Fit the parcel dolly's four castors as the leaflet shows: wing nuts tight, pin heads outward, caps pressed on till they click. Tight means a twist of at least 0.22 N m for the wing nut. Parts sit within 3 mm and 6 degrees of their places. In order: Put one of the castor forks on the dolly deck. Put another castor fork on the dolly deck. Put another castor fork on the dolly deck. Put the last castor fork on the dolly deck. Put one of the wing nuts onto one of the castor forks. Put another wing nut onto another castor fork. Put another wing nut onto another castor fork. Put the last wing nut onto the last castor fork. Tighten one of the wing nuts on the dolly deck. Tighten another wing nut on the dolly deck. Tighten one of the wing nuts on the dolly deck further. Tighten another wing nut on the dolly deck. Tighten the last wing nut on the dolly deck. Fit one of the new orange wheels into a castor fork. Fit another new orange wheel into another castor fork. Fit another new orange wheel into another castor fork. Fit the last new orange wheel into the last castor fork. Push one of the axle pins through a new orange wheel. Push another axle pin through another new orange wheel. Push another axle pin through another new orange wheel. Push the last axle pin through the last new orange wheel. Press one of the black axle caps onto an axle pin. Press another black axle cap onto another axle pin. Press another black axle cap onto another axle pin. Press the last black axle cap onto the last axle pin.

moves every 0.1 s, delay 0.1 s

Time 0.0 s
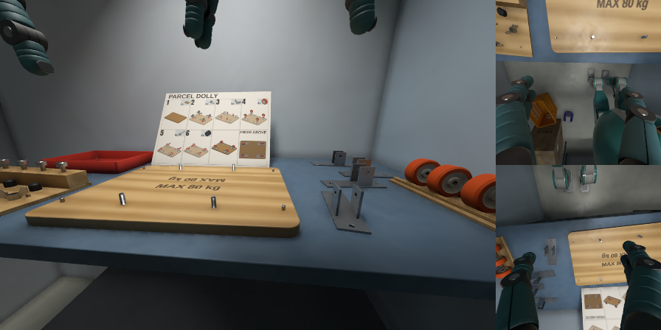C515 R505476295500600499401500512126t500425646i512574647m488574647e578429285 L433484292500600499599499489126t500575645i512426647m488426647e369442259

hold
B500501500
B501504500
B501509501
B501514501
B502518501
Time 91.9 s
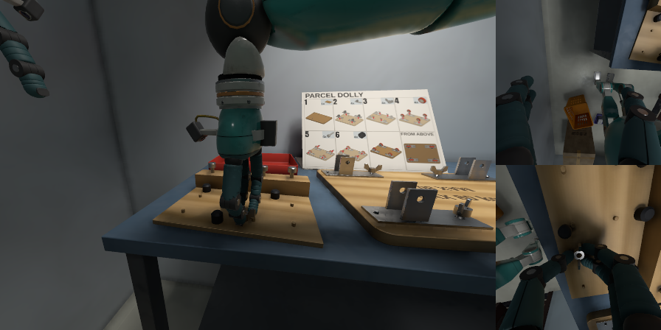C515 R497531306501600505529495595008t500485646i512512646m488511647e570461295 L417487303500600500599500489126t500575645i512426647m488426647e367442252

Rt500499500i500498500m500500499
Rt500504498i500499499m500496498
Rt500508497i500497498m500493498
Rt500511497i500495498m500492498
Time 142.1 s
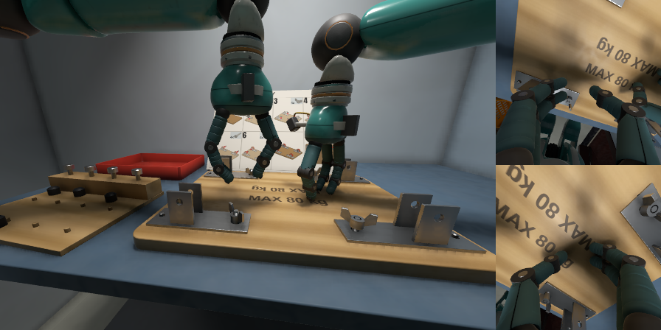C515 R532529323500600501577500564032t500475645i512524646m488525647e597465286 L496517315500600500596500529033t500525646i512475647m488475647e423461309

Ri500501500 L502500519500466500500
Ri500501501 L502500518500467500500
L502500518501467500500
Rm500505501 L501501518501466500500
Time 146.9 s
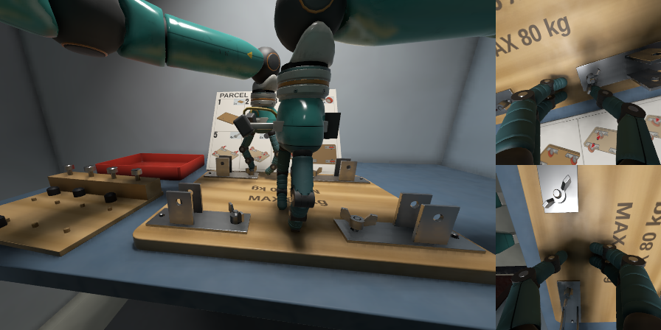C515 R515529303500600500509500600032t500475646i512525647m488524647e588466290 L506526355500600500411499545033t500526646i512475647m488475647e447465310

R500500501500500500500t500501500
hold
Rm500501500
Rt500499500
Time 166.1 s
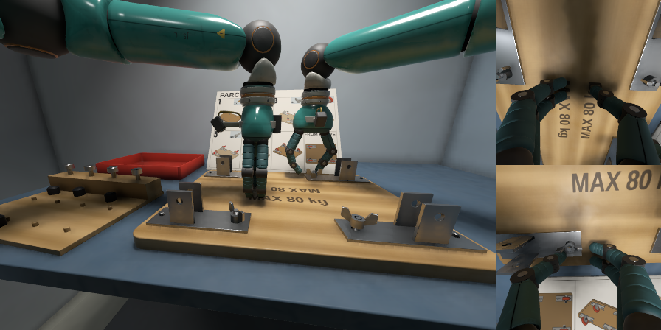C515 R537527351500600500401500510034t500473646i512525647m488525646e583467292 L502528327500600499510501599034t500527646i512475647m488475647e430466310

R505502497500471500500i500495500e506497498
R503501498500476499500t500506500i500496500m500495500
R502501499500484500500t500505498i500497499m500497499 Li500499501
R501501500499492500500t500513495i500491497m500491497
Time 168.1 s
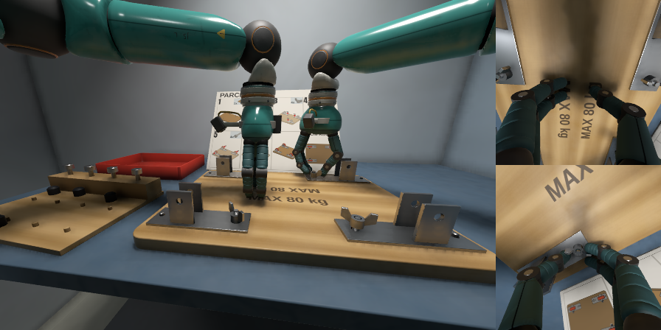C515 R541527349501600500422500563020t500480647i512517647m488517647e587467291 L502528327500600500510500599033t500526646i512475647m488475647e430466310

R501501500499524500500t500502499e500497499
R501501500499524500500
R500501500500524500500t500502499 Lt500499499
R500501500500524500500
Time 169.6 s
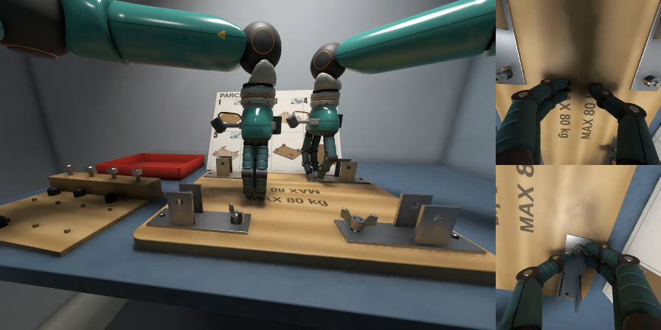C515 R541528348500600500485500599019t500481645i512518646m488517647e588467290 L502528326500600499511501599032t500526645i512476646m488476646e430466310

R500500502500492500500t500495499i500507500m500508500 Lt500501501
R500498502500484500500t500494499i500508500m500507500
R499487499499486500500t500494500i500509500
R499476492499491500500t500496500i500505500e505484498 Li500499501
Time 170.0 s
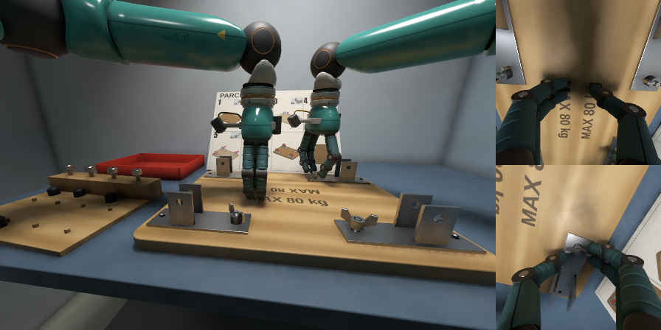C515 R541527348500600500469500595030t500476644i512524646m488524647e588467290 L502528326500600499511501599033t500525645i512476647m488476647e430466310

R497477476500489500500t500498501i500501500
R495486461500485500500t500500501i500498500 Li500499501
R494492453499483500500
R494495450499482500500
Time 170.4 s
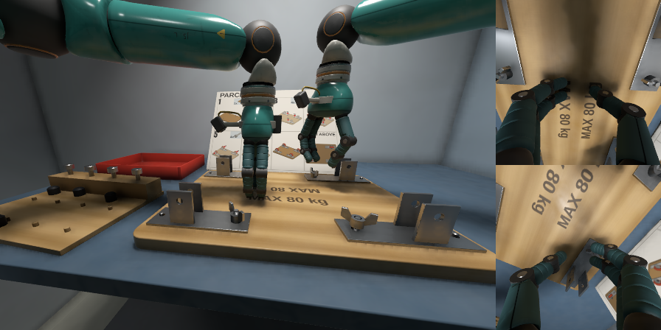C515 R539517336500600501452499587034t500474645i512525646m488525647e594462288 L502528326500600500510500599033t500525646i512475647m488476647e430466310

R493497451499482500500e520495487
R493499450499482500500e515494489
R493500450499481500500 Lm500495502
R494500452499482500500
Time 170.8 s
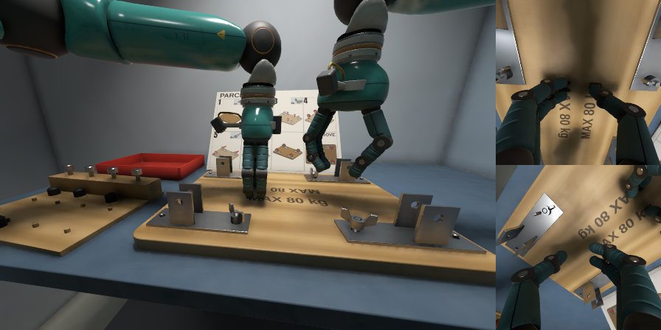C515 R536516313500600501429499571033t500475646i512524646m488525647e603460282 L502528326500600500511500599033t500525646i512475647m488476647e430466310

R495501461499485500500 Lt500502500
R496501471499489500500
R498501484499494500500
hold
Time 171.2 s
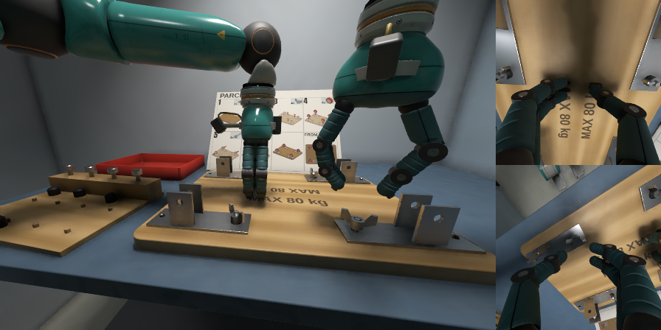C515 R534516298500600501416499555033t500475646i512524646m488525647e607460279 L502528326500600499510501599033t500526645i512476647m488476647e430466310

hold
hold
hold
R495506508 Lt500501501
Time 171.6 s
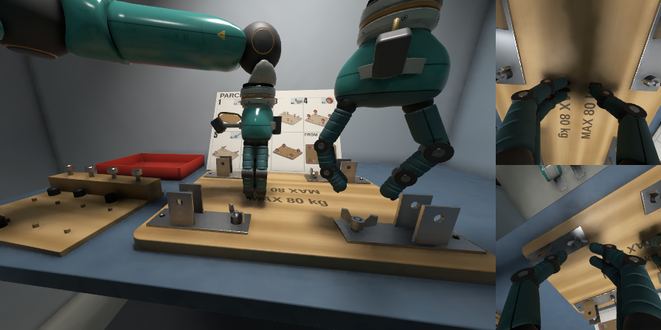C515 R534516297500600500416500554033t500475646i512524646m488525647e607460279 L502528326500600499510501599033t500526645i512476647m488476647e430466310

R491512516
R490516518 Lt500500501m500494502
R492518515
R496517509500500500500
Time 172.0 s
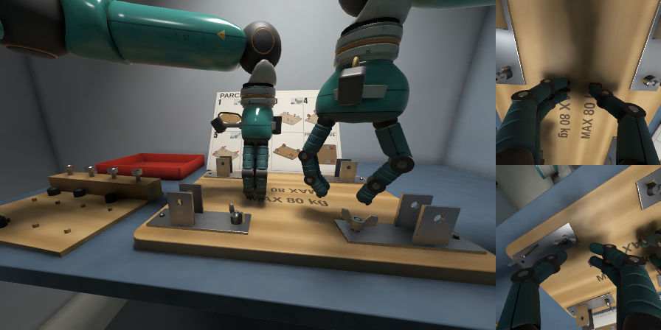C515 R531521303500600500416500554033t500475646i512524646m488525647e603463282 L502528326500600500510500599033t500526646i512475647m488475647e430466310

R500514503 Lt500501500
R504509495
R507503490 Lm500495502
R506500487
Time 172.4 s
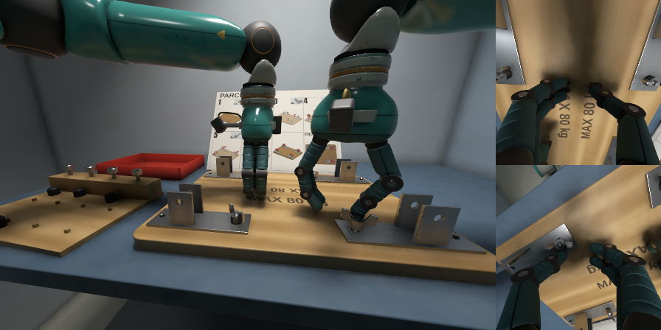C515 R531526302500600500416500554033t500475646i512524646m488525647e602466283 L502528326500600500510500599033t500526646i512475647m488475647e430466310

R501500485
R494501487e498497502
R489501489
R485501493
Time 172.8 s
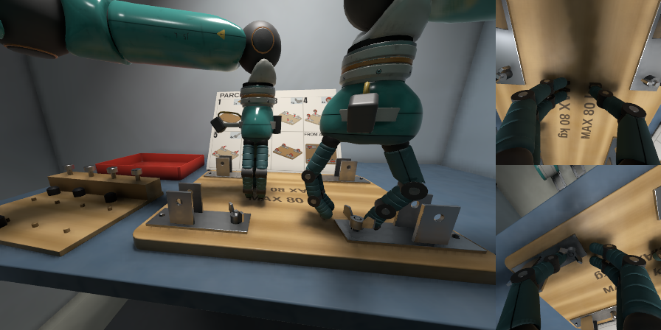C515 R531526297500600501416500554034t500473646i512524646m488525647e604465282 L502528326500600499510501599033t500526646i512475647m488475647e430466310

R483501498
R484500505
R486500511t500504499
R492500515
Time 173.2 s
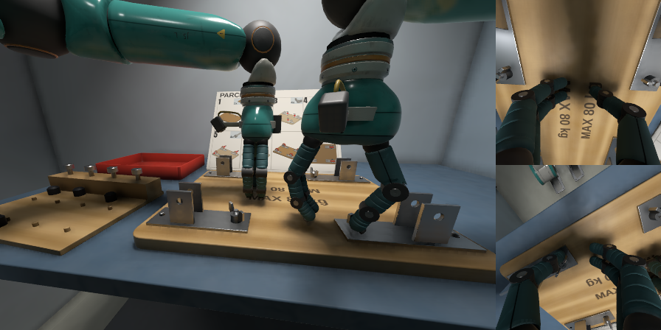C515 R525526297500600500416500554036t500471646i512524646m488525647e599465285 L502528327500600499510501599033t500526646i512475647m488475647e430466310

R497500517t500505499 Li500499500
R504500517t500505499
R509500515t500504499
R514501510
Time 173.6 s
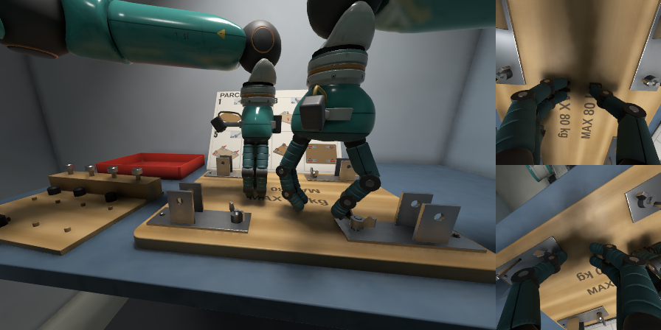C515 R524526303500600500416500555031t500476645i512524646m488525647e597466286 L502528327500600500511500599033t500526646i512475646m488475647e430466310

R516501504
R515501498t500499500 Lt500499500i500500501
R514501492t500497501 Lt500499500
R510502488t500496501 Lt500499500
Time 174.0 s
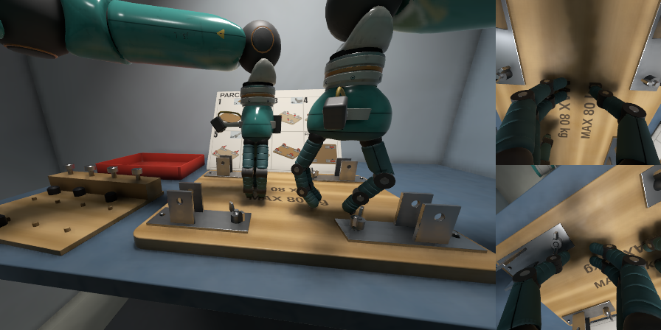C515 R530526304500600500416500555028t500479644i512524646m488525647e601466284 L502528326500600500510500599033t500526646i512475647m488475647e430466310

R505502486t500495501 Lt500500499
R498501485t500494502 Lt500501500
R492501485t500493502 Lt500500501
R486501488 Lt500500501
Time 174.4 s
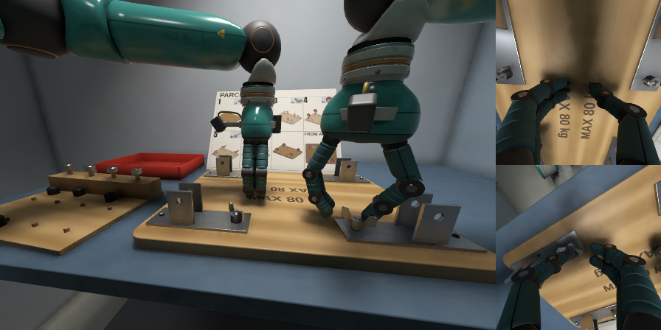C515 R532526298500600501416500555032t500475645i512524646m488525647e604465281 L502528326500600499510501599033t500526645i512475647m488475647e430466310

R483501494
R483501501e486498509
R485501507t500503499
R488500512t500504499
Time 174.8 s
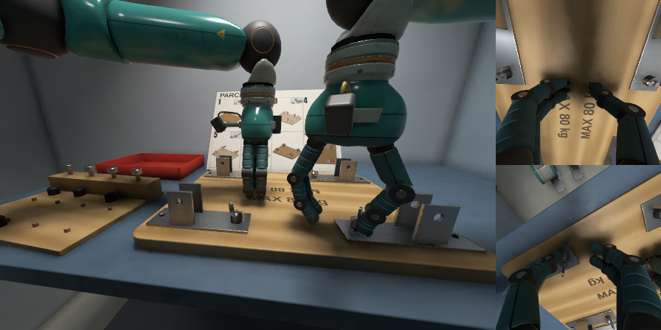C515 R526526296500600500416500554038t500469647i512524646m488525647e600466284 L502528327500600500510500599033t500526646i512475647m488475647e430466310

R492500515t500506499 Lt500500499
R499500517t500507499
R505500518t500507499
R510500514t500506499
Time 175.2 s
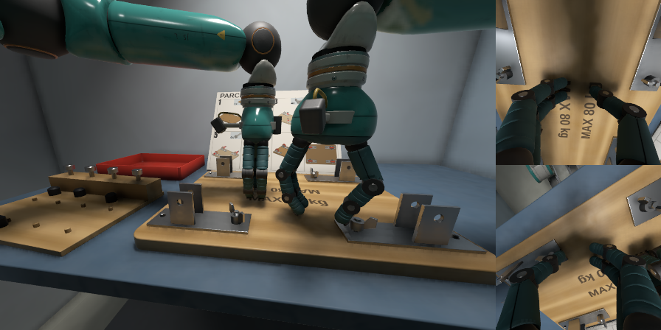C515 R524526302500600500416500555034t500473646i512524646m488525647e597466286 L502528326500600499510501599033t500526645i512476647m488476647e430466310

R514501509t500503499
R516501502 Lt500500501
R515501496t500498500
R512501491
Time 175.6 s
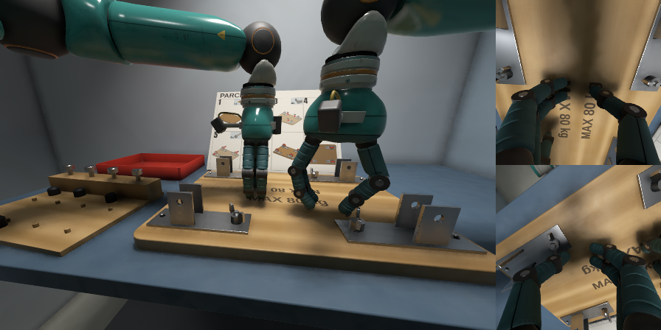C515 R529526304500600500416500555028t500479644i512524646m488525647e600466284 L502528326500600499510501599033t500526645i512476647m488476647e430466310

R509501488t500495501
R505501492t500494502
Rt500493502 Lm500495501
R500501499t500494502
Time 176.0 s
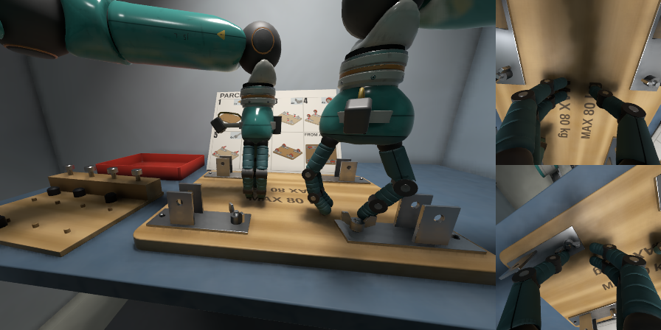C515 R533526301500600500416500555030t500477645i512524646m488525647e605466281 L502528326500600499510501599033t500525646i512475647m488475647e430466310

Rt500494501
Lt500501500
hold
hold
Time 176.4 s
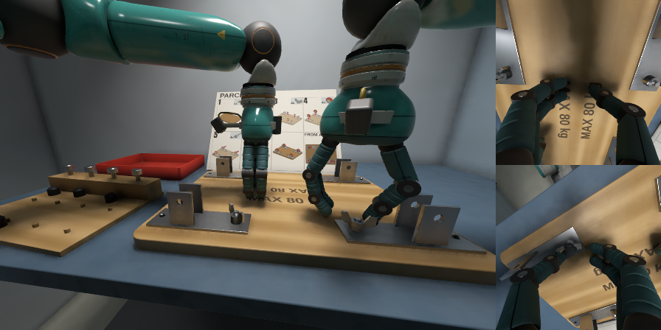C515 R533526300500600500416500554034t500473646i512524646m488525647e605466281 L502528326500600500510500599033t500525645i512475646m488475646e430466310

R497500494 Lm500495502
R494500488t500499500
R491501488
R487501491t500501500
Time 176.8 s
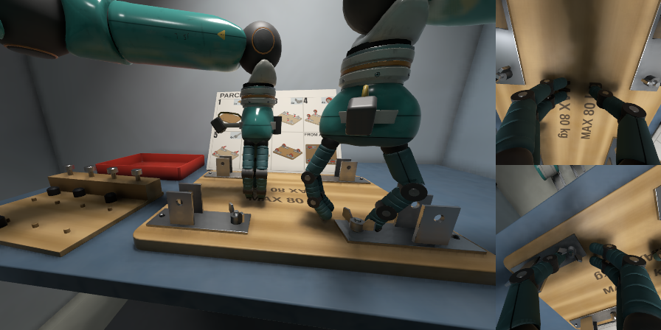C515 R531526297500600500416500554035t500472646i512524646m488525647e604466281 L502528326500600499510501599033t500525645i512475646m488475646e430466310

R484500497
R483500503t500503500
R486500509t500504499
R490500514t500505499
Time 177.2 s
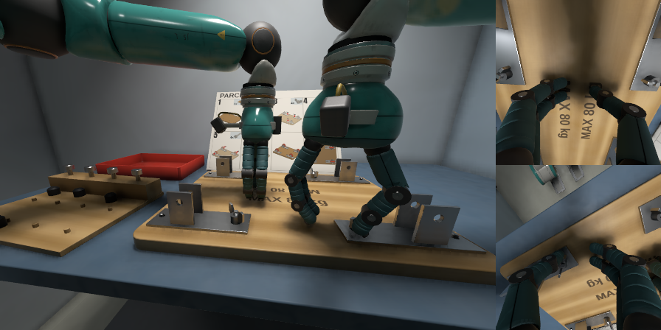C515 R525527296500600500416500554037t500470646i512524646m488525647e599467285 L502528326500600499510501599033t500525645i512475646m488475646e430466310

R496500517t500506499
R502500518t500507499
R507501515
R512501512t500504499 Lt500501501i500500501
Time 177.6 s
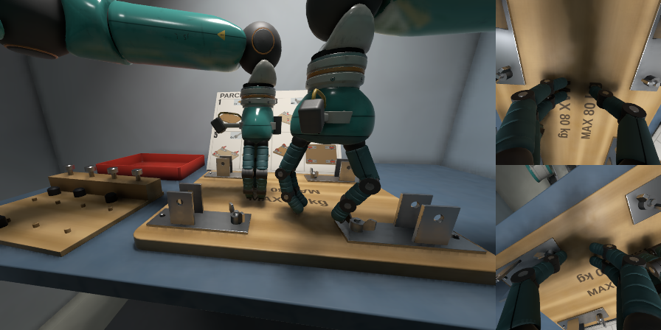C515 R524526302500600500416500555032t500475646i512524646m488525647e596467286 L502528326500600499510501599033t500526645i512475646m488476646e430466310

R516501506e512495493
R517501500t500499500
R515501494
R511501490t500496501 Lm500495502
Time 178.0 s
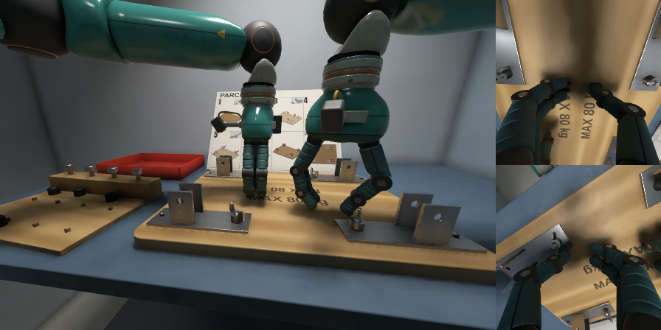C515 R530526304500600500416500555028t500480644i512524646m488525647e601465284 L502528326500600500510500599033t500525646i512475647m488475646e430466310

R506501486t500495501 Lt500502500
R501502484t500494501
R495502485t500493501
R489502487t500493502
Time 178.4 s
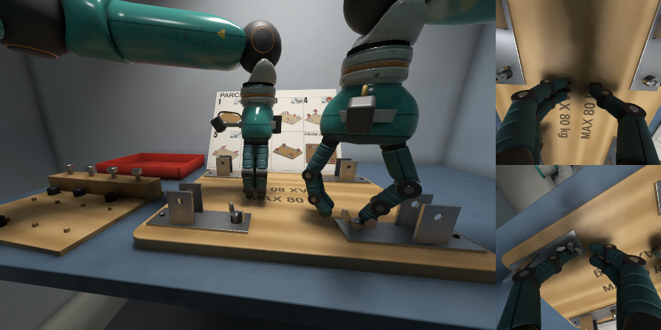C515 R532526298500600501416500555029t500478644i512524646m488525647e605465281 L502528326500600499510501599033t500526645i512475647m488475646e430466310

R484502492t500495502
R482501498
R484500505t500501500
R487500510t500503499
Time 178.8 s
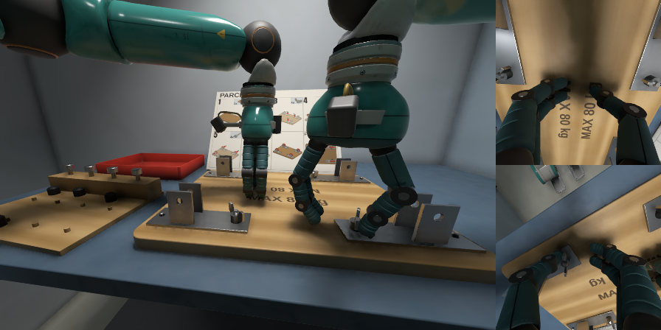C515 R526527296500600500416500554038t500469647i512524646m488525647e600466284 L502528326500600499510501599033t500526645i512476647m488476646e430466310

R491500515t500505499
R496500517t500507498
R503500518t500507498
R509501516t500506499 Lt500500501
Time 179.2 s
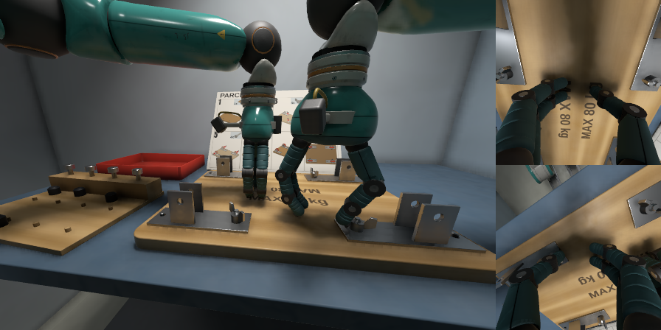C515 R524526301500600500416500555035t500472646i512524646m488525647e597466287 L502528326500600499510501599033t500526645i512476647m488476646e430466310

R513501511t500504499 Lm500494503
R516501505t500502500
R516501498 Lm500494502
R514501493t500498501
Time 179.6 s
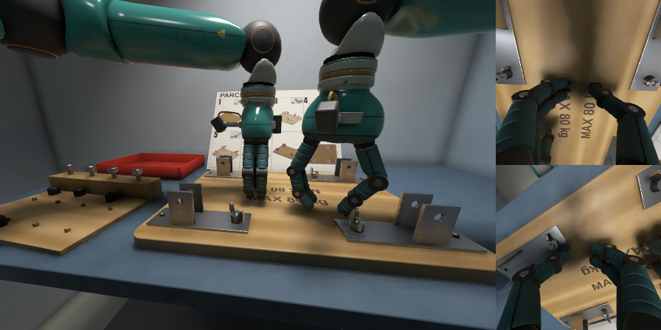C515 R529526304500600500416500555028t500479644i512524646m488525647e600466284 L502528326500600500510500599033t500526646i512476647m488476647e430466310

R509501489t500496501 Lt500501500
R505501487t500494502 Lm500494502
Rt500493502
R500501499t500493502
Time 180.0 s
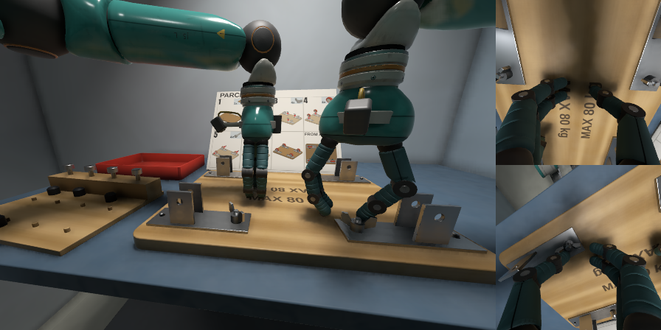C515 R533526300500600501416500554029t500478645i512524646m488525647e604466281 L502528326500600499510501599033t500526646i512475647m488475647e430466310

Rt500494501
Lt500501500
hold
Li500500499
